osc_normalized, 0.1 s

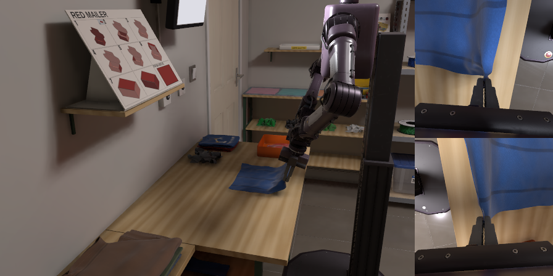R 240 -72 857, 26 1 -97, 96 4 26, 2. L 237 191 857, 27 0 -96, -96 1 -27, 2. Base. Camera 82 1639 1512, 31 -90 -32, -95 -31 -2

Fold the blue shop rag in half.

[0.042, -0.007, 0.033, -0.001, -0.006, -0.005, 0.99, 0.040, -0.010, 0.032, -0.003, 0.000, 0.015, 0.98, 0.000, 0.000, 0.000]
